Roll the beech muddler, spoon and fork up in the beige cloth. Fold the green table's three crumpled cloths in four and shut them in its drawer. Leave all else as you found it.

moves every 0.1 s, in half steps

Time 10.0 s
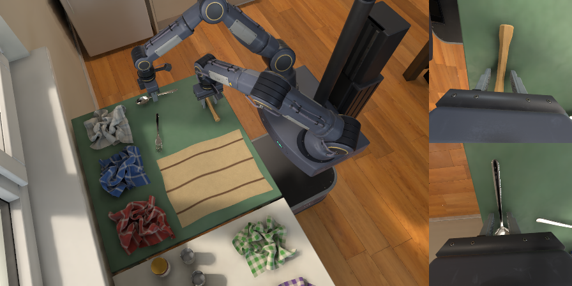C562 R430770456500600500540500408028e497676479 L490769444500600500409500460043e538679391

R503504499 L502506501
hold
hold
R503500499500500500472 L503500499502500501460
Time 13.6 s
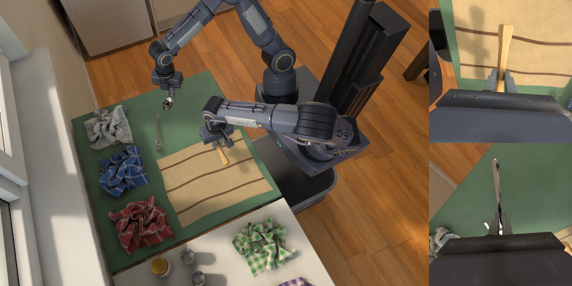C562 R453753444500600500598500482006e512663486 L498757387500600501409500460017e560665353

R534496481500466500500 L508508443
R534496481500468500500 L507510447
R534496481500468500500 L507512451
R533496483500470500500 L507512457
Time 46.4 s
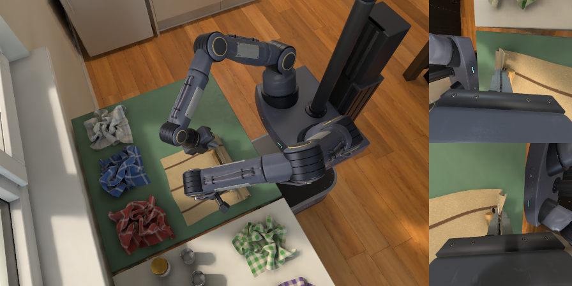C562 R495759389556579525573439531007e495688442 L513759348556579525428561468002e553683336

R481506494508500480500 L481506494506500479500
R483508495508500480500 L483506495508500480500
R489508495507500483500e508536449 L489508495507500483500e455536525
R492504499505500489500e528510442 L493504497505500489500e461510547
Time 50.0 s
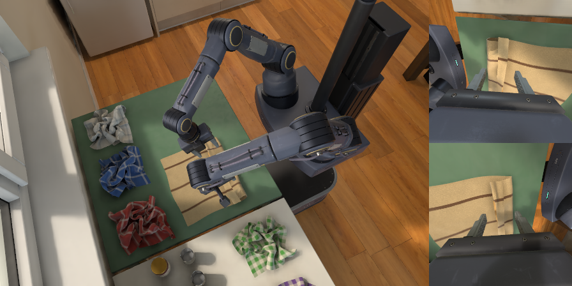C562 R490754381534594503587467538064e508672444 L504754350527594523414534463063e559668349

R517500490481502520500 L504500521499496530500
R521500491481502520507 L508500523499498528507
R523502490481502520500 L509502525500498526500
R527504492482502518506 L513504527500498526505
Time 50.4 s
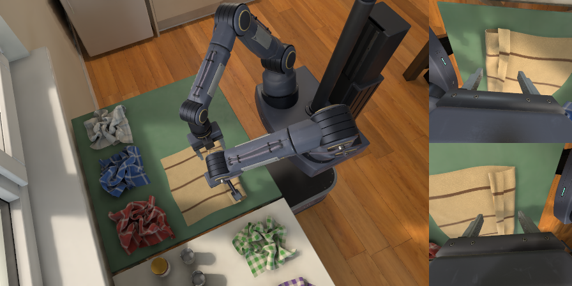C562 R494754379520597488591486540079e514665451 L505754355506597523409515460078e571661350

R522504494485502515500 L512504522500500522500
R520504493486500514500 L511504520499500519500
R515504495490500509500 L507502514501500513500
R511502500496500505500 L505502509501500509500
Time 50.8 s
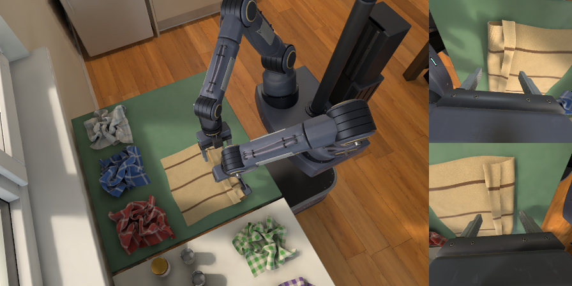C562 R498755378511597479592498540085e518661455 L507755359493597522408503460083e578658350

hold
R502498501499500502500
hold
hold
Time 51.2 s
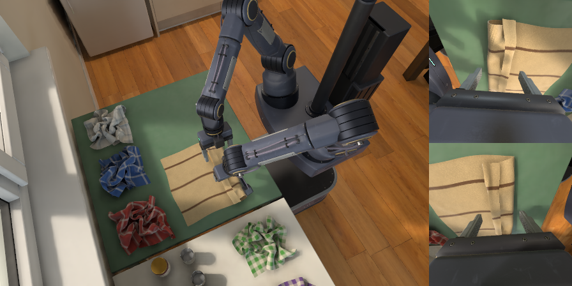C562 R499756377509597478592500540085e518661455 L507756359491597522408500460083e579658350

R506500502 L505500504
R511504505500500500495 L510504506500500500496
R519506508 L519508508
R524510510 L524510510
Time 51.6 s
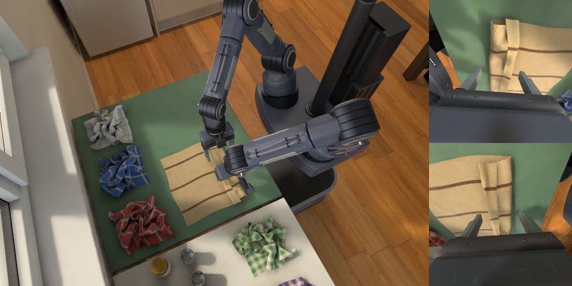C562 R501756378509597478592500540081e519660455 L509757360491597522408500460083e580657350

R525512512 L526512511500500500506
R523516512501500498496 L524516510500500500497
R517516507 L517518507
R507516503 L507516503
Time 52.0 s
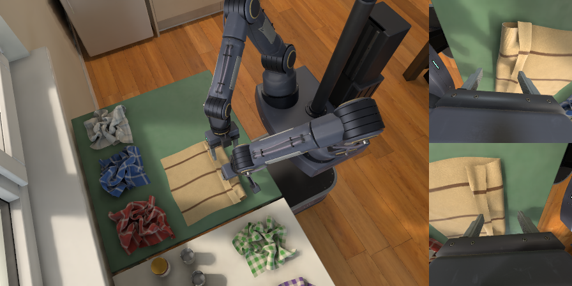C562 R505760380510597478592500540076e520660456 L513760362491597522408500460079e582657350

R502514501 L502514501500500500506
R497512501 L499512502500500500514
R496508500 L497508501
R494504498 L494504498
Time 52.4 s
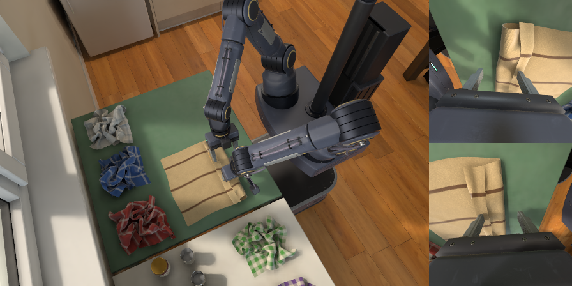C562 R505762380510597478592499540076e518661454 L513763362491597523408501460076e580658350

R494502498 L493502497500500500492
R494502498 L494502500
R494504500 L494502500
R494504500 L494504498
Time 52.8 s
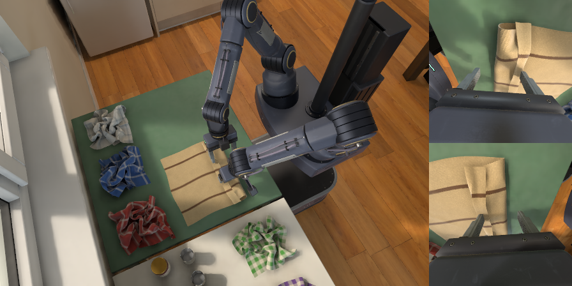C562 R503763379510597478592500540076e518661453 L511764361491597523408501460088e578658349

R496506498 L494504498
R496508498 L494506498
R497510501 L496508498
R499514502 L498512499
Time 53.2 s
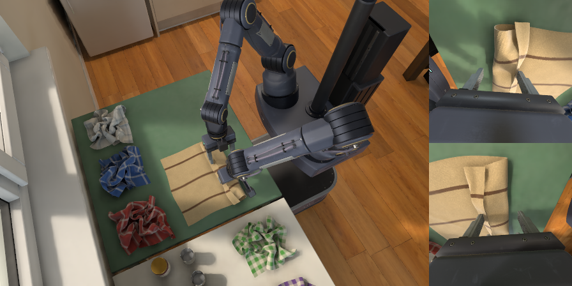C562 R502764379509597477592500540076e517662453 L510765360491597523408501460076e576659349

R501518503 L499512502
R500514500 L499510502
R500510500 L500508500
R500508500 L500506500
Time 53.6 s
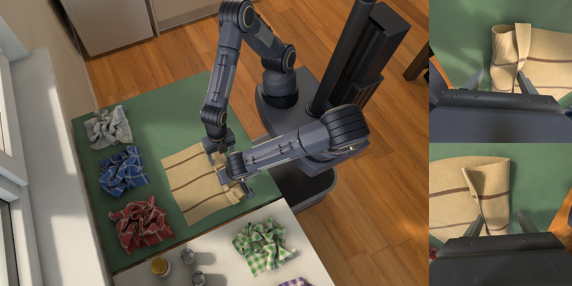C562 R502768379510597478592499540076e515664451 L509768360491597523408501460075e575660348

R499506502 L502504501
R501504503 L502504501
hold
hold
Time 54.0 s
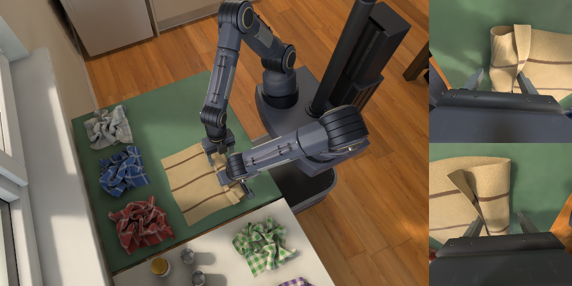C562 R501769379510597478592500540076e515664451 L509769360491597523408501460075e574661348

L501498503
hold
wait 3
R500500500498500499494 L500498500499500502494
R498500499 L498498499
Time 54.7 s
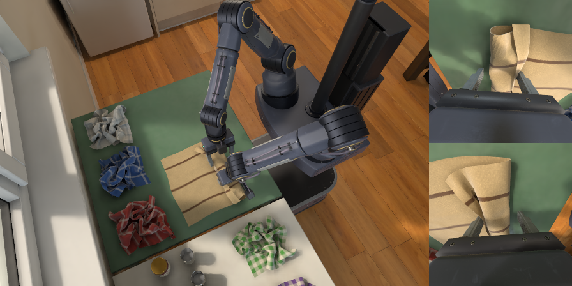C562 R501769378510597477592500540076e515664451 L509769360490597522408500460075e574660348

R496498498500500500493 L497498501498500499493
R496498498 L496498500498500499493
R496498498 L496498500
R494500498499498502493 L494498498499500502493
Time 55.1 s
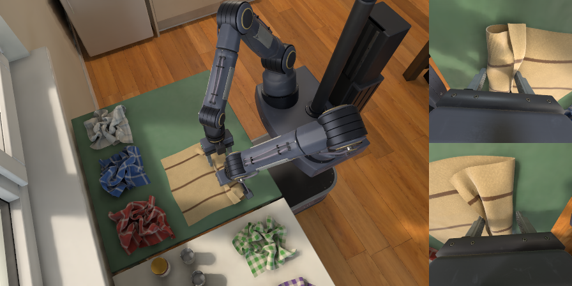C562 R500769378510597478592500540063e514664450 L508769360491597522408500460058e574661348

R494500498 L494498498
R494498500500500500493 L493498497500500500493
R494498500 L492500499
R494498498500500500493 L494500500500500500493
